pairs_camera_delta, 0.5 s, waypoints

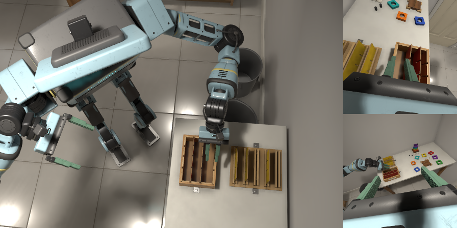R -255 94 1086, 85 39 36, -25 90 -36, 110. L 156 168 1451, -4 92 40, -99 -8 9, 24. Base. Camera 1533, -5 -37 -93

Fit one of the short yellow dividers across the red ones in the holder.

R: position x=+0 y=+0 z=+0 | L: position x=+139 y=+16 z=-3 rotation rx=+3.8 ry=-0.1 rz=-0.1 | base forward=+0 left=+0 turn_left=+0.0
